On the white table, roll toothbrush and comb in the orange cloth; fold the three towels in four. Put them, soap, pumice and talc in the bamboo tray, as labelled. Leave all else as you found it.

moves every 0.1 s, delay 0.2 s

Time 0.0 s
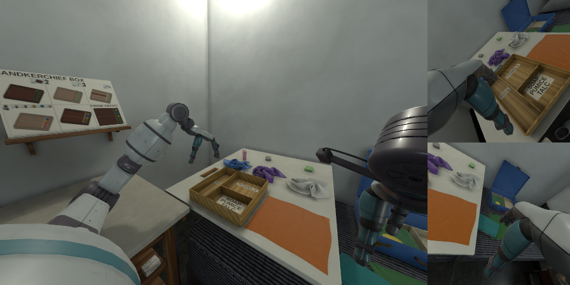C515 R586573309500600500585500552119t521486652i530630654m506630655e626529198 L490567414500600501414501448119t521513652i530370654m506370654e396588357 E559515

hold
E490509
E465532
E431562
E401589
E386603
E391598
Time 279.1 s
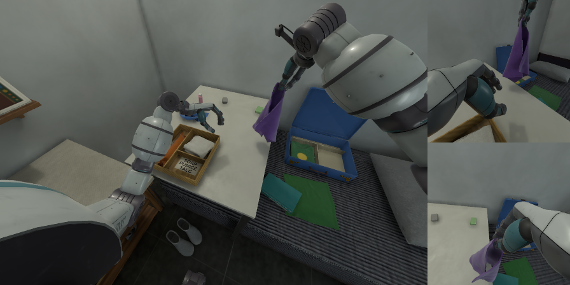C549 R574577393483597519574500568000t520546654i529562655m505560654e629568279 L504623382554580474434521428040t521472653i530412655m506412654e417644290 E522549

hold
hold
hold
hold
hold
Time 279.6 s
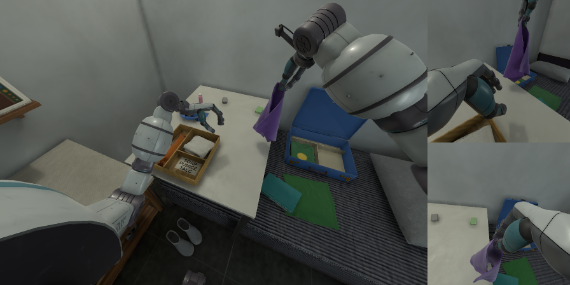C549 R574577393483597519574500568000t520546654i529562655m505560654e629568279 L504623382554580474434521428040t521472653i530412655m506412654e417644290 E522549

hold
hold
hold
hold
hold
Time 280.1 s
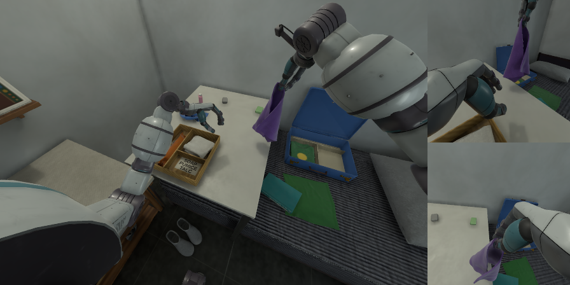C549 R574577393483597519574500568000t520546654i529562655m505560654e629568279 L504623382554580474434521428040t521472653i530412655m506412654e417644290 E522549

hold
hold
hold
hold
hold
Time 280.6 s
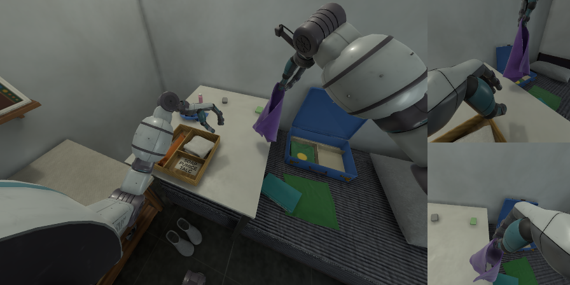C549 R574577393483597519574500568000t520546654i529562655m505560654e629568279 L504623382554580474434521428040t521472653i530412655m506412654e417644290 E522549

hold
hold
hold
hold
hold
hold
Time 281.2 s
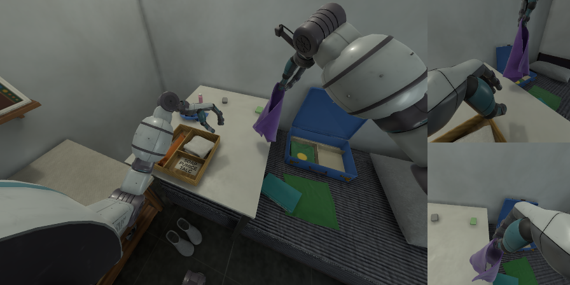C549 R574577393483597519574500568000t520546654i529562655m505560654e629568279 L504623382554580474434521428040t521472653i530412655m506412654e417644290 E522549

hold
hold
hold
hold
hold
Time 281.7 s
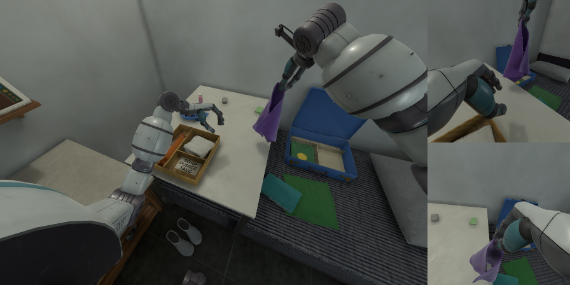C549 R574577393483597519574500568000t520546654i529562655m505560654e629568279 L504623382554580474434521428040t521472653i530412655m506412654e417644290 E522549

hold
hold
L505501502495497496500t500497500i500503500m500501500
L511502503490493492500t500498500i500502500m500499500
L514503504488492490500t501492499i500506499m500502500
L514502504489492490500t500499500i500502500m500501500
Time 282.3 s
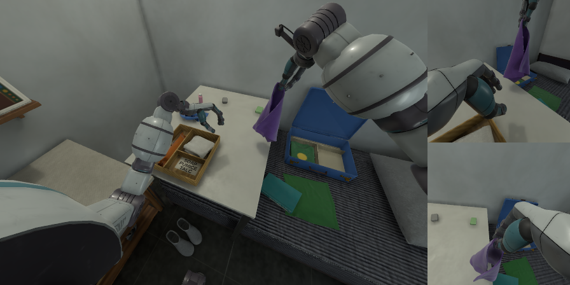C549 R574577393483597519574500568000t520546654i529562655m505560654e629568279 L505623382558577472437520425038t521471653i530413655m506412654e420646289 E522549

L514502504489492490500t500499500i500502500m501500500
L513502503488492490500t500493499i500505499m500502500e524510488
L513502503488492490500t499500500i500499500m500501500
L514502504489492490500t500501500i500498500m500503500
L514503503489492490500
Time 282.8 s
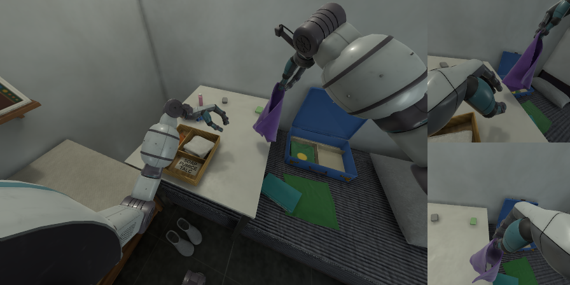C549 R574577393483597519574500568000t520546654i529562655m505560654e629568279 L513623384575557467452512413028t522465653i530419654m506414654e431651284 E522549

L514503503488491490500e510507487
L514503503488491490500e499505489
L513502503489492490500e495503491
L513502502489492490500e495503490
L514503502488491490500e495503490
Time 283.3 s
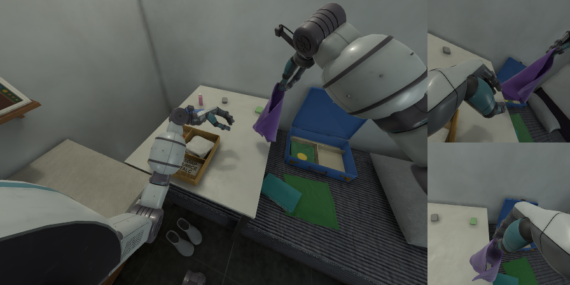C549 R574577393483597519574500568000t520546654i529562655m505560654e629568279 L521623386588535469467500406031t522468653i530416655m506416654e435653278 E522549

L515503502488492490500e496503490
L515502502489492491500e497502491
L516502501491493492500e497502493
L517503499493494493500e503503493
L520502498495496496500e503502497
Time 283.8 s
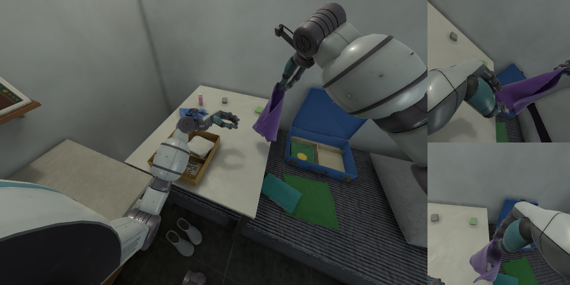C549 R574577393483597519574500568000t520546654i529562655m505560654e629568279 L529624388596513477479485403031t522468653i530416655m506416654e433655274 E522549

L522501497497498498500e499499502
L523501496499499499500e502499503
L522502495
L521501495
L520501496e503499504
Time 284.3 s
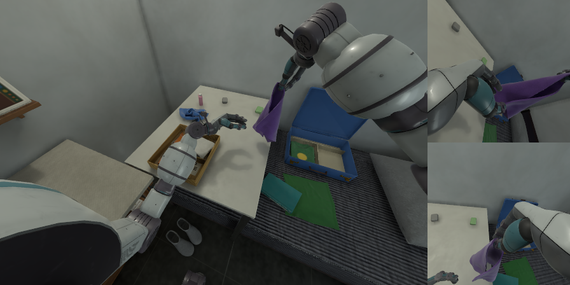C549 R574577393483597519574500568000t520546654i529562655m505560654e629568279 L540624386598506481482480404031t522468653i530416655m506416654e435655274 E522549

L518501497e493496508
L514502498e495497506
L513501497e504500502
L513501497
L514500497
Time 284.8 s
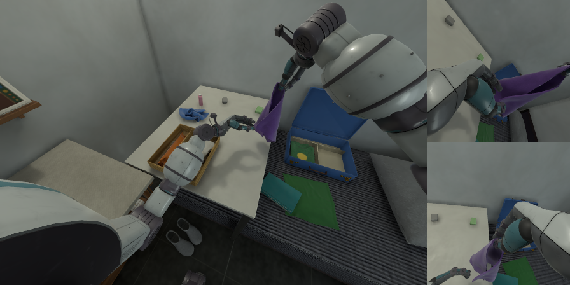C549 R574577393483597519574500568000t520546654i529562655m505560654e629568279 L549625385598506481482480404031t522468653i530416655m506416654e435654276 E522549

L514500497
L513501497e505500502
L511501498e500498504
L507500499e498498503
Le499499501
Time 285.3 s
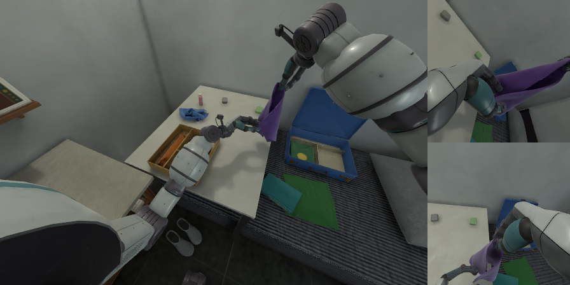C549 R574577393483597519574500568000t520546654i529562655m505560654e628568279 L557625383598506481482480404031t522468653i530416655m506416654e439654277 E522549

L500501499
hold
hold
hold
hold
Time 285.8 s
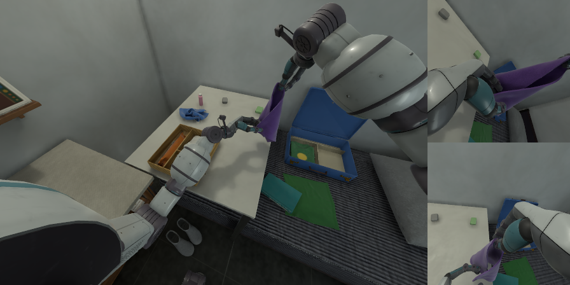C549 R574577393483597519574500568000t520546654i529562655m505560654e629568279 L558625383598506481482480404031t522468653i530416655m506416654e439654277 E522549

hold
hold
hold
hold
hold
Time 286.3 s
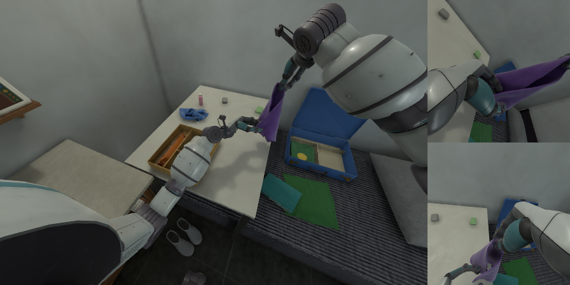C549 R574577393483597519574500568000t520546654i529562655m505560654e629568279 L558625383598506481482480404031t522468653i530416655m506416654e439654277 E522549

hold
hold
hold
hold
Lt500499500i500502500m500502500
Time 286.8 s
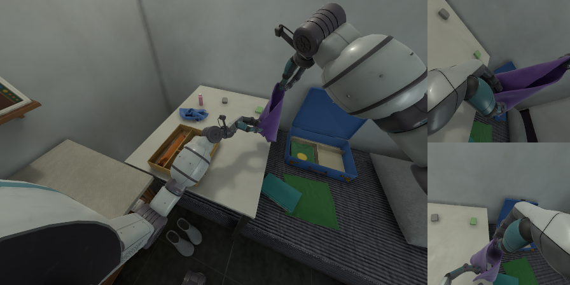C549 R574577393483597519574500568000t520546654i529562655m505560654e629568279 L558625383598506481482480404031t522468653i530416655m506416654e439654277 E522549

Lt500496500i500505500m500504500
Lm500504500
Lt500496500i500505500m500504500
Lt500497500i500505500m500504500
Lt500497500i500505500m500504500
Lt500497500i500505500m500505500
Lt499497500i500505500m500505500
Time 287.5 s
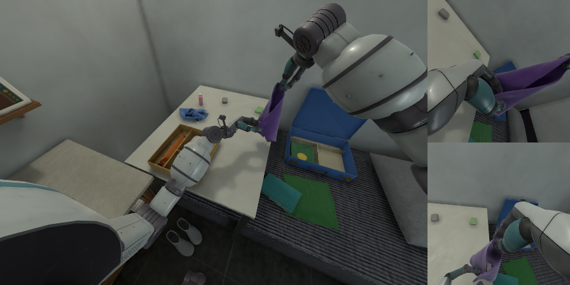C549 R574577393483597519574500568000t520546654i529562655m505560654e629568279 L558625383598506481482480404021t522463653i530422655m506421654e439654277 E522549

Lt499497500i500505500m500505500
Lt500496500i500505500m500505500
Lt500496500i500506500m500505500
Lt500496500i500506500m500505500
Lt500496500i500506500m500505500
